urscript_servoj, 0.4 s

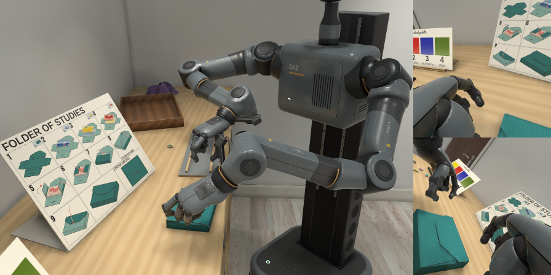R joints 56 62 -77 137 10 -87 97, 516 -85 102, 33 -3 -94, 94 -5 33, 35, tips 17 11 112, 27 82 113, 6 44 75, -12 33 68. L joints 40 25 -26 89 45 -67 39, 685 54 70, -8 -48 -88, -99 14 1, 35, tips 17 -11 112, 27 -81 114, 6 -44 75, -12 -33 67. Torso joints 569. Base. Camera 1092 641 585, -58 -71 -40, -77 64 -3
servoj([0.9788, 1.0752, -1.3405, 2.3932, 0.1716, -1.5206, 1.6869]) # right
rq_move(162) # right
set_thumb([0.017, 0.011, 0.112]) # right
set_index([0.027, 0.082, 0.113]) # right
set_middle([0.006, 0.044, 0.075]) # right
set_ring([-0.012, 0.033, 0.068]) # right
servoj([0.6995, 0.4397, -0.4503, 1.5504, 0.7847, -1.1624, 0.6864]) # left
rq_move(161) # left
set_thumb([0.017, -0.011, 0.112]) # left
set_index([0.027, -0.081, 0.114]) # left
set_middle([0.006, -0.044, 0.075]) # left
set_ring([-0.012, -0.033, 0.067]) # left
set_torso([0.569])
set_base([0.000, 0.000, 0.0000])

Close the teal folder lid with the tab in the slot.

servoj([0.9070, 1.1090, -1.3991, 2.4979, -0.0863, -1.6456, 1.7606]) # right
set_ring([-0.013, 0.033, 0.068]) # right
servoj([0.6263, 0.5780, -0.4006, 1.7257, 0.7719, -1.0708, 0.5598]) # left
rq_move(162) # left
set_thumb([0.017, -0.011, 0.113]) # left
set_ring([-0.013, -0.033, 0.068]) # left
set_torso([0.568])
set_base([0.000, 0.000, 0.0001])
